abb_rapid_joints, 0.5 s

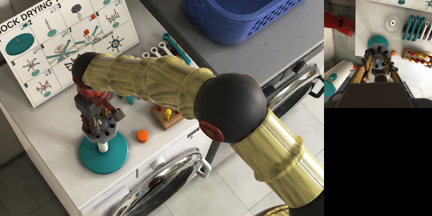R joints 0 25 30 79 0 45 2, 660 -1 242, -1 0 -100, -4 -100 0, 37. Torso joints 410. Base. Camera 253 343 1496, 22 -35 -91, -78 -62 5
MoveAbsJ [0.3,25.1,30.4,79.4,0.2,45.2,1.9], vmax, fine, tool0;
g_MoveTo 37.1;
Set_torso [409.5];
Set_base [0.0,0.0,0.0];

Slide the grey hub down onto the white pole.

MoveAbsJ [0.3,26.4,31.0,79.1,0.2,43.8,2.0], vmax, fine, tool0;
g_MoveTo 50.2;
Set_base [0.2,0.0,0.0];
